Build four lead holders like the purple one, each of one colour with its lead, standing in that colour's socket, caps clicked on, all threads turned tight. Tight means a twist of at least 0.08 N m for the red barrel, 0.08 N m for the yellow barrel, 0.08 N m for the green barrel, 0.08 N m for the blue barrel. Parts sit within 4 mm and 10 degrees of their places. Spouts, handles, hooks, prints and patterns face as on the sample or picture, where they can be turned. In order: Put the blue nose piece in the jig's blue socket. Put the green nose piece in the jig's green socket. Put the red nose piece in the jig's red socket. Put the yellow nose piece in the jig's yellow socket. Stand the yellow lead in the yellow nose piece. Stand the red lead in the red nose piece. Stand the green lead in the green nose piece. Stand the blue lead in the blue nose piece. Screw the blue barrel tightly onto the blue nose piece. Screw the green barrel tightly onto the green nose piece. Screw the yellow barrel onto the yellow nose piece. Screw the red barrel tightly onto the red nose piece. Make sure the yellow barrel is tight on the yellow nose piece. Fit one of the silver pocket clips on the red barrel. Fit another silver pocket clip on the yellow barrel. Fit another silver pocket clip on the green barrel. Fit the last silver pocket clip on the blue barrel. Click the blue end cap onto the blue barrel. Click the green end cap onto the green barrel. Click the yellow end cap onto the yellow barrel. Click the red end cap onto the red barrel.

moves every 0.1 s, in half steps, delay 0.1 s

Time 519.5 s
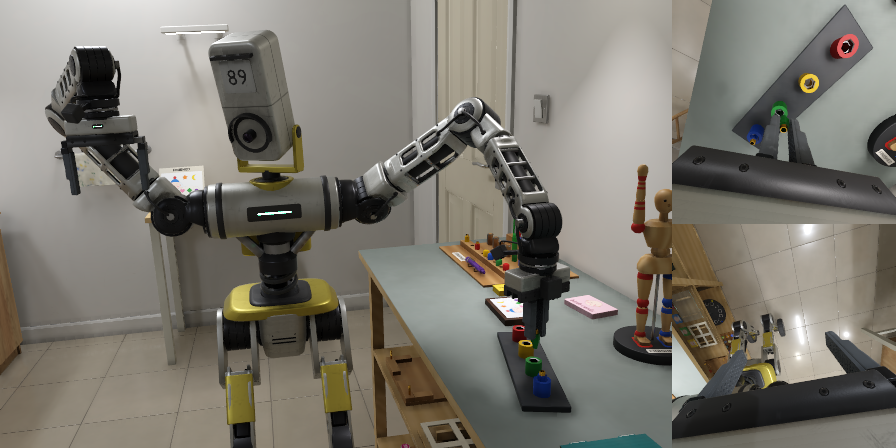C514 R397543500500600500401500487110e358510557 L585619490500600501592500540013e571524549

L498504494
hold
hold
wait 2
L500518500
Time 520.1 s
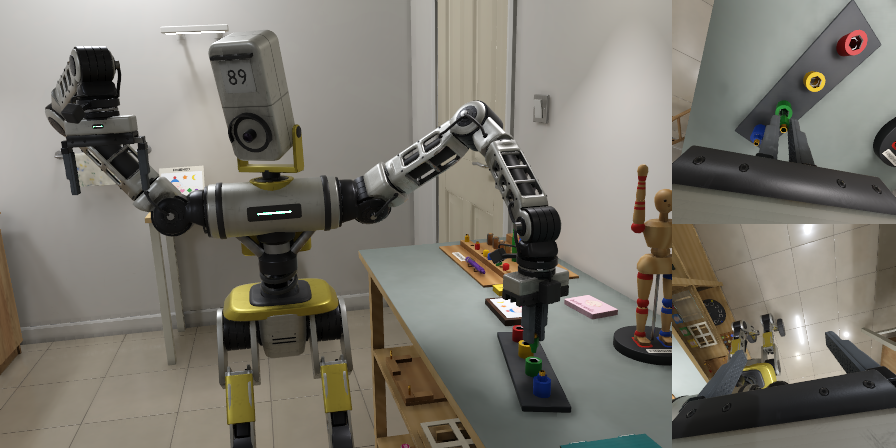C514 R397543500500600500401500487110e358510557 L585620489500600500592500539013e572526549

L500534500
L500538500
L500530500
L500524500
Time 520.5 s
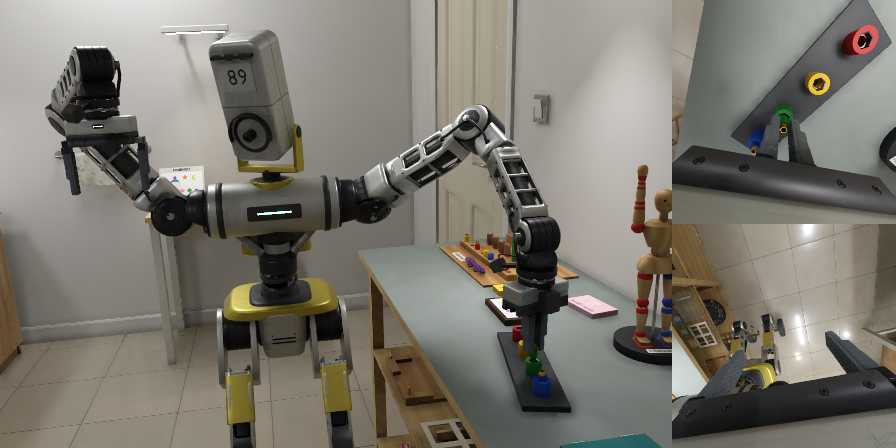C514 R397543500500600500401500487110e358510557 L585625489500600500592500539013e573528547

L502518499
L500512500
hold
hold
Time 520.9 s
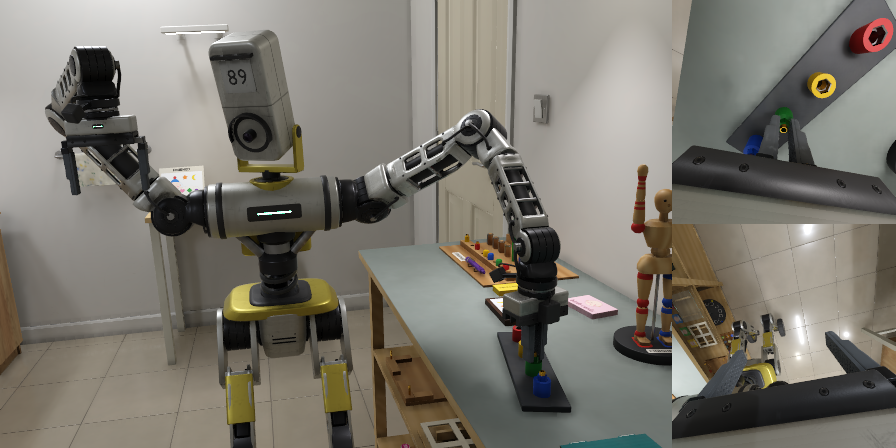C514 R397543500500600500401500487110e358510557 L585629489500600500592500539013e573530545

L500502500500502500511
hold
hold
hold
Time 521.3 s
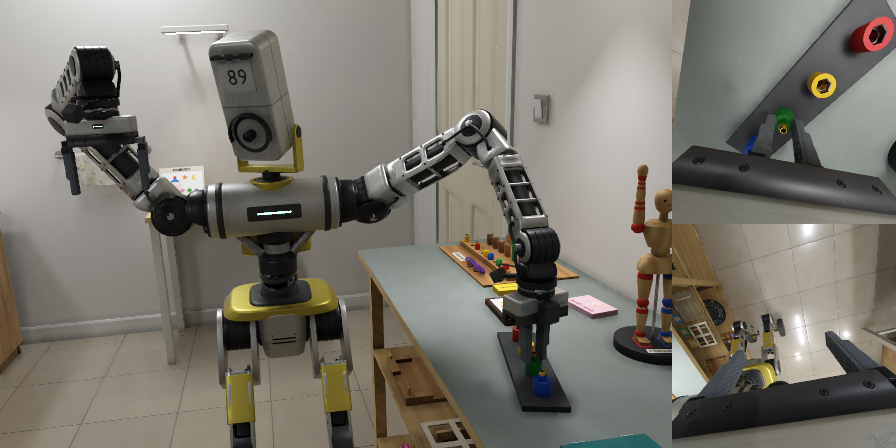C514 R397543500500600500401500487110e358510557 L585629489500600500592500538024e573530545

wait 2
L500480500
L502462506500498500500
L510464531500496500500
L521480560500494500500
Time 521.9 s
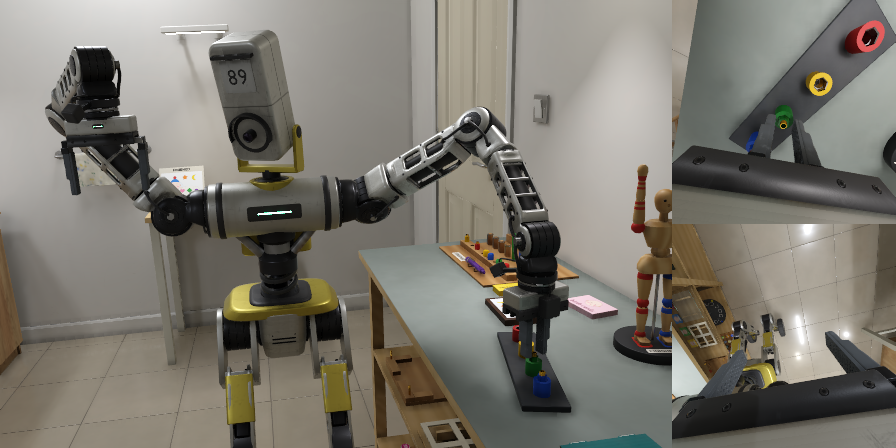C514 R397543500500600500401500487110e358510557 L585625490500600500592500539024e573528547

L530496584500494500500
L536506597
L535510603501496502500
L534512604503496500500
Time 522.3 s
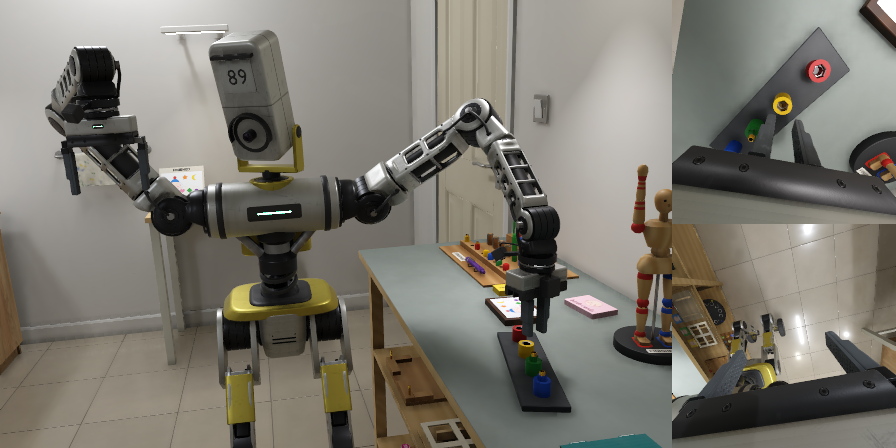C514 R397543500500600500401500487110e358510557 L591623506500600500591500542024e576525562

L535512603502496499500e494486562
L535510603502496499500e489484559
L535508606502496499500e486488558
L532506605500496500500e484490557
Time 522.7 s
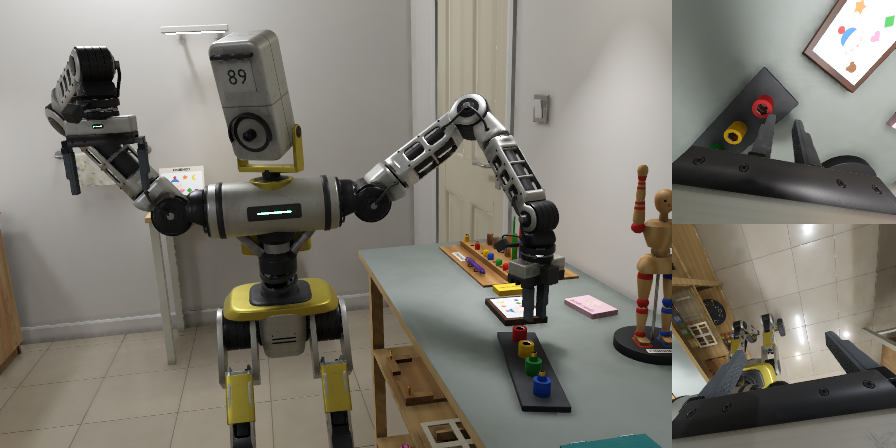C514 R397543500500600500401500487110e358510557 L599626529500600500589500545024e575523577

L530502602500494500500e483490555
L526496595502494499500
L518496576503496500500
L512494552503496500500
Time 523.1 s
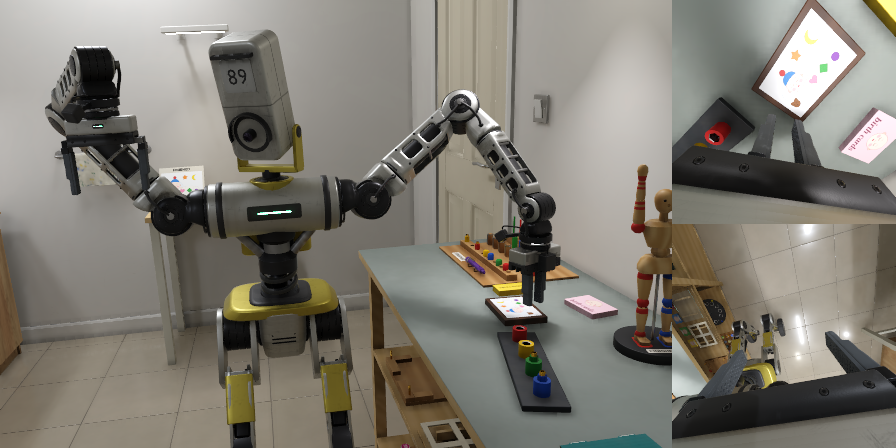C514 R397543500500600500401500487110e358510557 L605626551500600499588500548024e571521590

L506496526
hold
L500500500500500500500
hold
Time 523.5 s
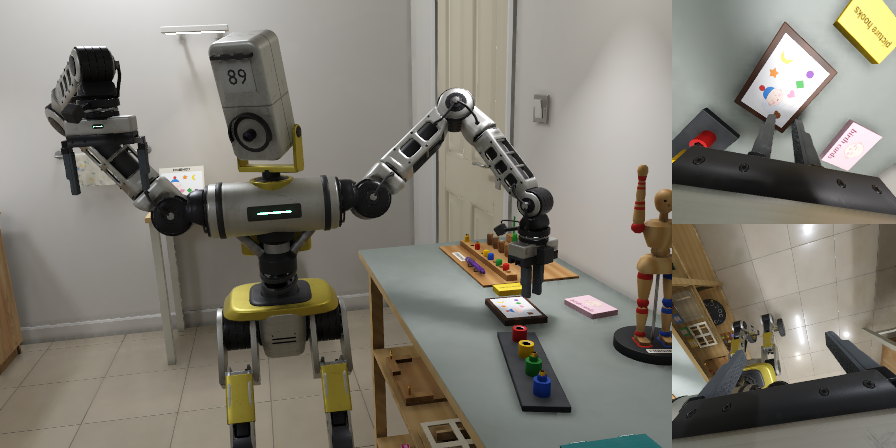C514 R397543500500600500401500487110e358510557 L606625558500600500587500550024e570520593

hold
B498500500
B491500500
B477500500
B462500500
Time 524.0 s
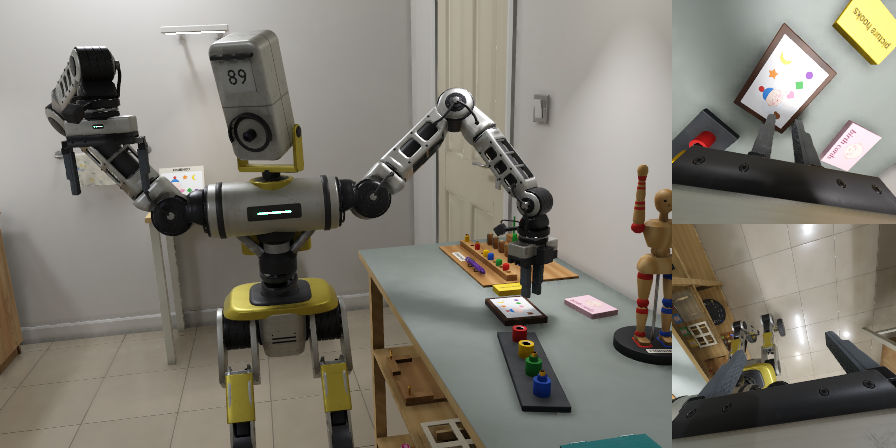C514 R396543501500600500401500487110e358510558 L606626559500600500587500550024e569520595

B450500500
B445500500
B445500500
B451500500
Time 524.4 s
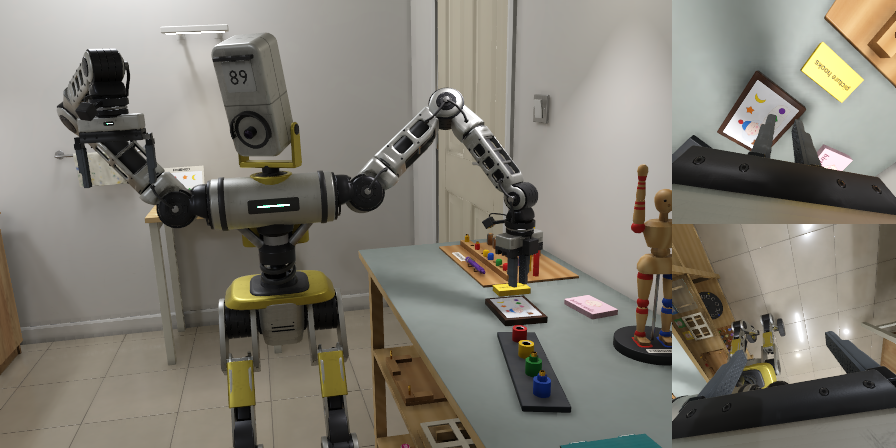C514 R394543521500600500401500487110e355510578 L604625579500600500587500550024e567520614

B462500500
B477500500
B492500500
hold
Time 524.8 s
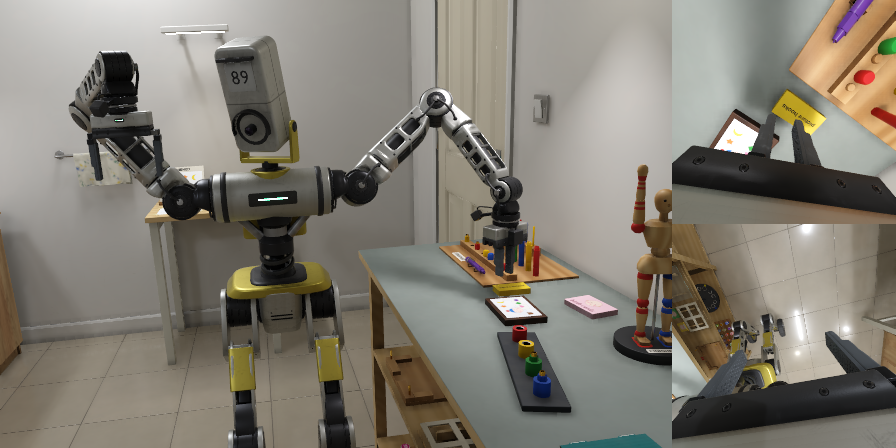C514 R391543538500600499401500487110e353510595 L601625596500600500587500550024e565520632

hold
hold
hold
hold
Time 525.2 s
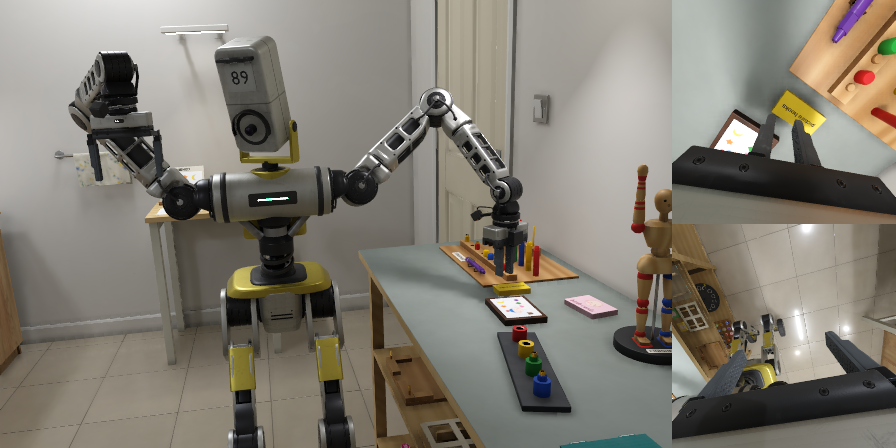C514 R392543537500600500401500487110e353510595 L601625595500600500587500550024e565520631

L512500518
L526500544500498500500
L534498570500496500500
L538494590500494500500
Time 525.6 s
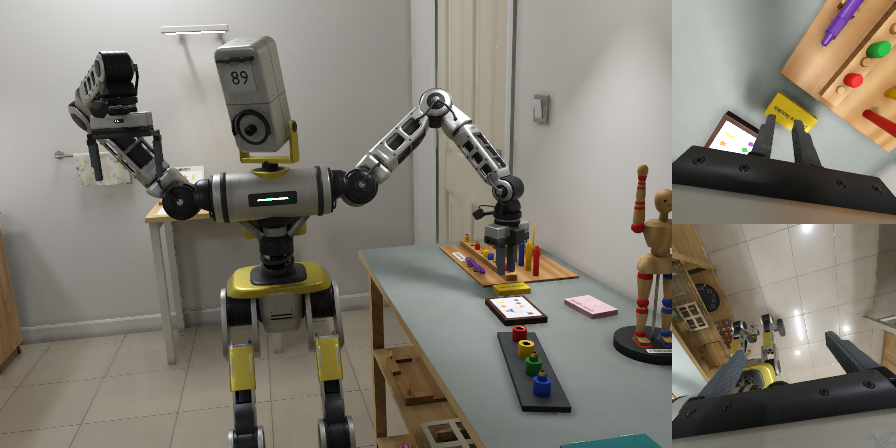C514 R391543537500600500401500487110e353510595 L604625600500600500586500550024e564521634

L531492604500494500500
L520490610500494500500
L512488612500494500500
L502488612500494500500
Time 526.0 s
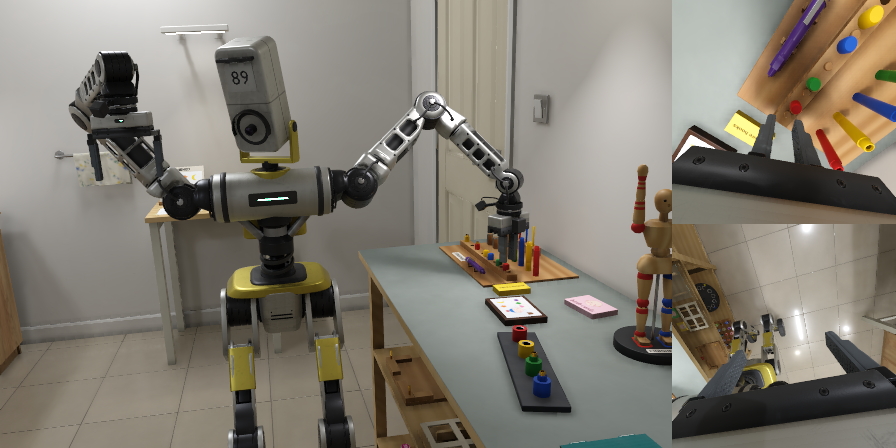C514 R392543538500600500401500487110e353510595 L611624621500600500584500554024e560522644

L490486611502494499500
L485486611502494499500
L479488610e468494527
L477490607501496502500e484478493
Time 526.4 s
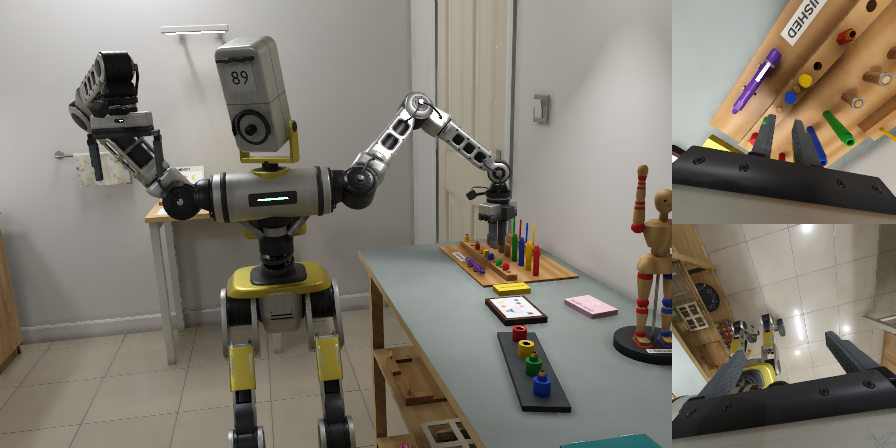C514 R391543538500600500401500487110e353510595 L609621646500600500582500558024e552523655

L478492606501496502500e496480480
L480496599502496499500e501494492
L484508575500496500500e504504502
L490516547500496500500e511508501
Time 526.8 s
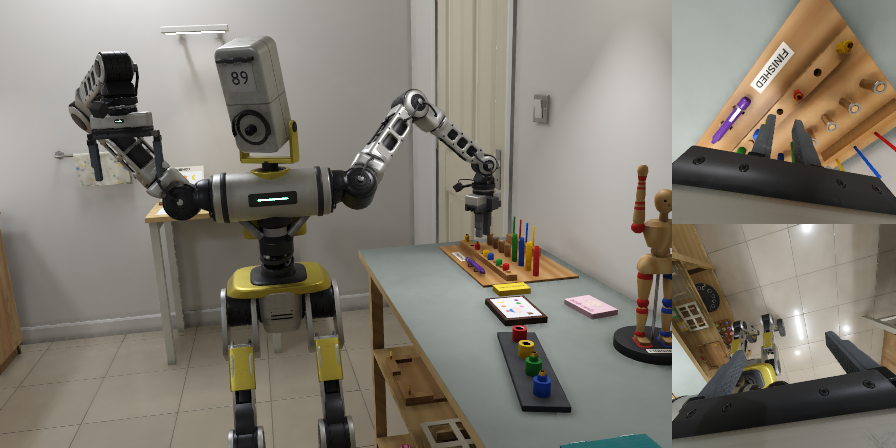C514 R391543537500600500401500487110e353510595 L605620669500600500580500560024e550520654

L497514521
hold
hold
hold
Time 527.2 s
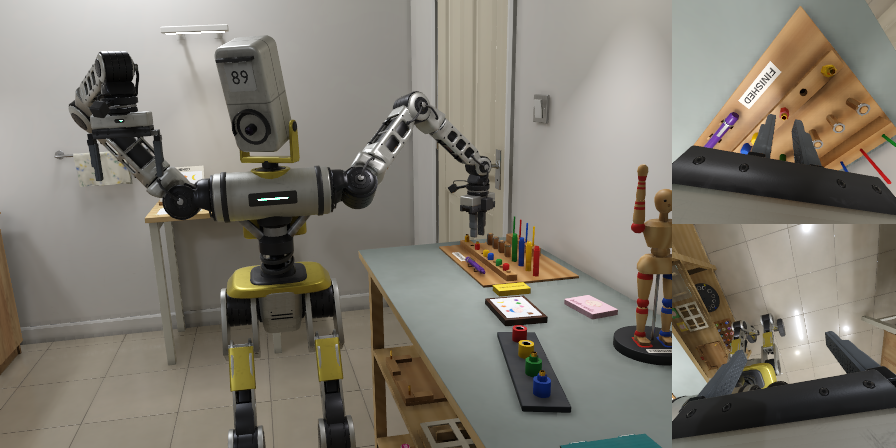C514 R391543538500600500401500487110e353510595 L603622675500600500579500562024e551521654

hold
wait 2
L500500497
hold
hold
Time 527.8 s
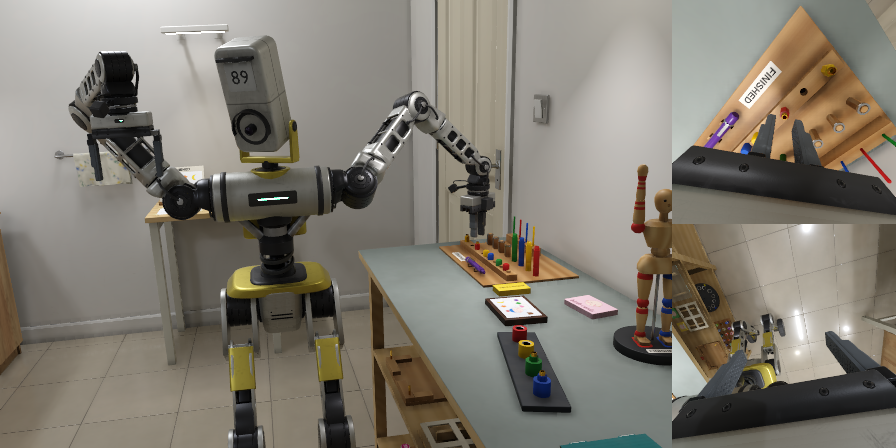C514 R392543538500600500401500487110e353510595 L603622675500600500579500562024e551521654

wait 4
L501520502
L501538502
L501540502
L501530502
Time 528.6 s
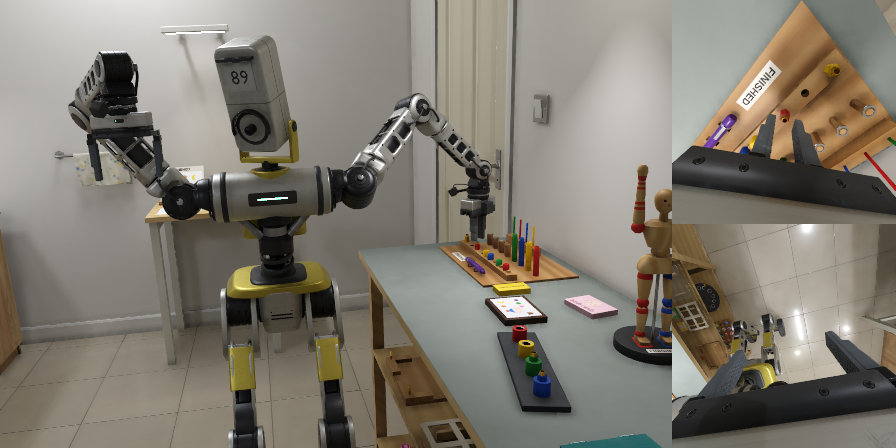C514 R391543538500600500401500487110e353510595 L603626675500600500579500562024e553524655

L498516501
hold
L500500500
L500500500500500500476
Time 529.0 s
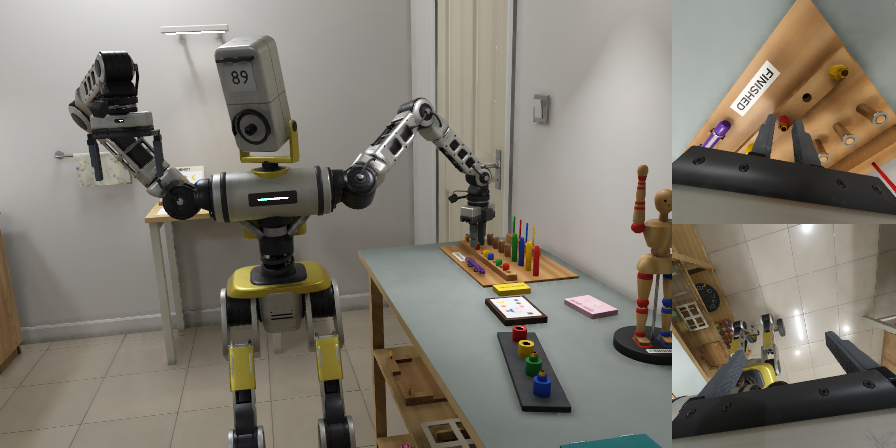C514 R392543538500600500401500487110e353510595 L603630675500600500579500562024e554526656

hold
L500500500
hold
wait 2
L502482496
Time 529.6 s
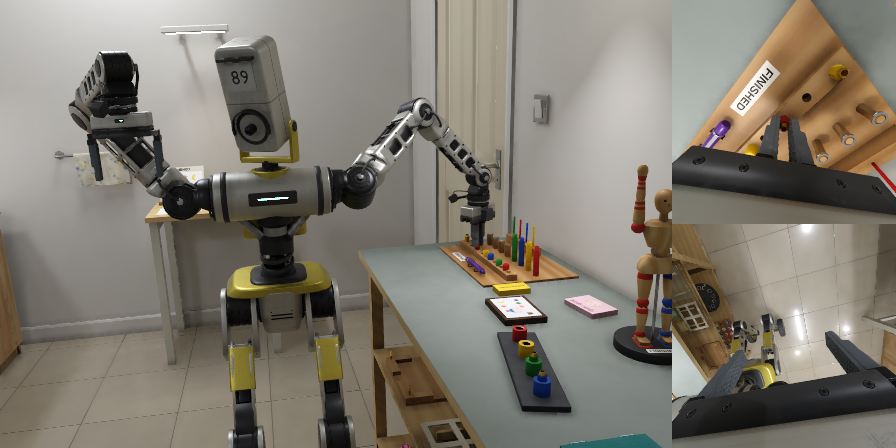C514 R392543538500600500401500487110e353510595 L604630675500600500579500562013e554526656

L507466486500502500500
L521468459500504500500
L537482431500504500500
L547492415500504500500
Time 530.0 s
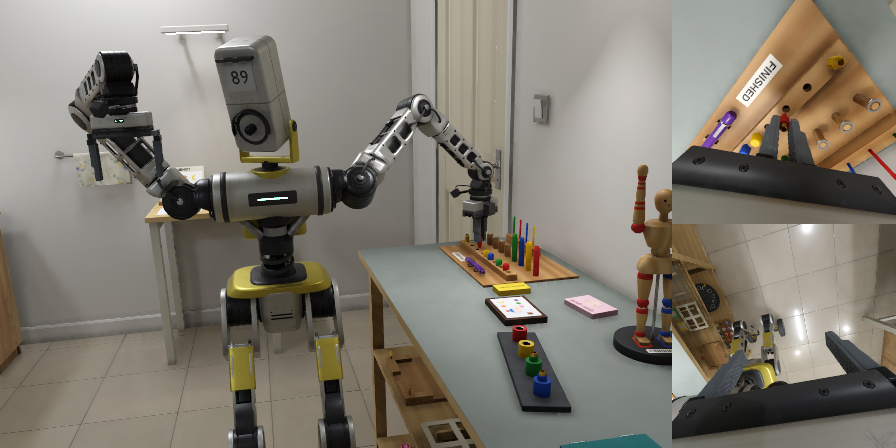C514 R391543538500600500401500487110e353510595 L606625671500600500580500560013e554523653

L549494405500504500500
L544494402500504500500
L537494400500504500500
L522488397499506498500
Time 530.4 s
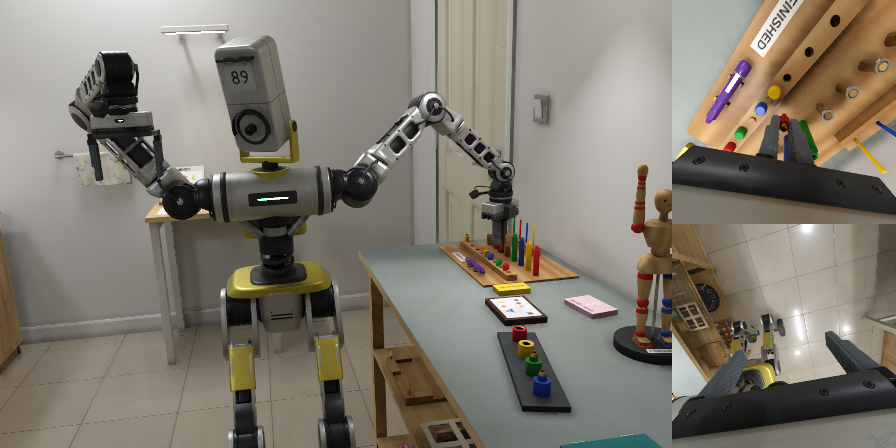C514 R392543538500600500401500487110e353510595 L616623651500600501581500558013e561522642

L503484397499506498500
L486478398500506500500
L472474399498506501500
L458472405
